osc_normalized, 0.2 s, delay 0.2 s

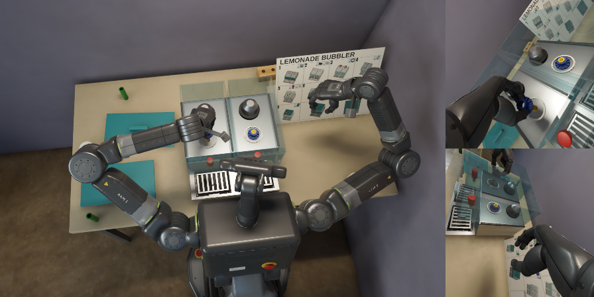R 438 -307 301, -4 -6 -100, 57 82 -7, 29, tips 15 25 124, 24 69 126, 7 69 126, -10 40 66, -22 39 59. L 425 88 247, -5 4 -100, -91 42 6, 20, tips 15 -29 125, 23 -64 125, 7 -64 126, -10 -42 57, -21 -41 52. Base. Camera -74 98 1343, 36 -5 -93, -12 -99 1

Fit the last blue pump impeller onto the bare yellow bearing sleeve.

[0.000, 0.000, 0.000, 0.000, 0.000, 0.000, 0.38, 0.000, 0.000, 0.000, 0.000, 0.000, 0.000, 0.000, 0.000, 0.000, 0.000, 0.000, 0.000, 0.000, 0.000, 0.000, 0.008, -0.003, -0.040, 0.030, 0.068, 0.000, 0.88, 0.000, 0.000, 0.000, 0.000, 0.000, 0.000, 0.000, 0.000, 0.000, 0.000, 0.000, 0.000, 0.000, 0.000, 0.000, 0.000, 0.000, 0.000]
